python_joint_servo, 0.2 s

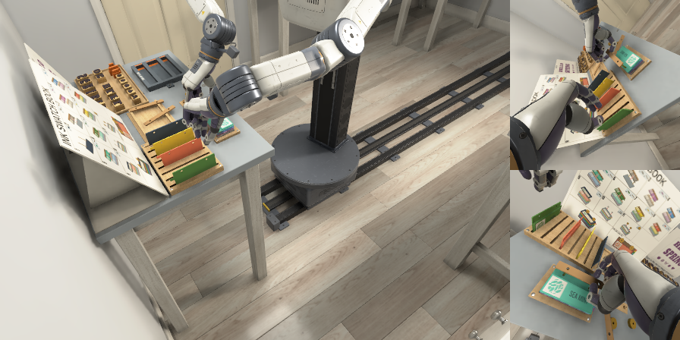R joints 103 15 -116 95 61 -67 106, 601 -7 871, 1 8 -100, 97 -23 -1, 4, tips 18 33 107, 19 59 108, 6 45 63, -10 42 56, -22 42 51. L joints 79 16 -42 28 90 -90 -102, 731 169 937, 28 -17 -95, 24 97 -11, 13, tips 15 -33 124, 24 -61 126, 7 -61 125, -10 -40 66, -21 -39 59. Torso joints 623. Base. Camera 1072 717 1467, -46 -51 -72, -69 72 -6
right.servo_j([1.793, 0.254, -2.025, 1.651, 1.067, -1.167, 1.853])
right.gripper.move(0.004)
right.move_thumb(0.018, 0.033, 0.107)
right.move_index(0.019, 0.059, 0.108)
right.move_middle(0.006, 0.045, 0.063)
right.move_ring(-0.010, 0.042, 0.056)
right.move_little(-0.022, 0.042, 0.051)
left.servo_j([1.382, 0.275, -0.726, 0.485, 1.570, -1.569, -1.773])
left.gripper.move(0.013)
left.move_thumb(0.015, -0.033, 0.124)
left.move_index(0.024, -0.061, 0.126)
left.move_middle(0.007, -0.061, 0.125)
left.move_ring(-0.010, -0.040, 0.066)
left.move_little(-0.021, -0.039, 0.059)
torso.move(0.623)
base.move(0.000, 0.000, 0.000)

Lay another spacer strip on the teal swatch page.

right.servo_j([1.771, 0.279, -2.017, 1.664, 1.042, -1.144, 1.902])
right.gripper.move(0.000)
right.move_thumb(0.018, 0.042, 0.102)
right.move_index(0.020, 0.049, 0.103)
right.move_ring(-0.011, 0.043, 0.056)
right.move_little(-0.021, 0.041, 0.052)
left.servo_j([1.382, 0.276, -0.725, 0.485, 1.570, -1.569, -1.775])
left.move_index(0.024, -0.062, 0.126)
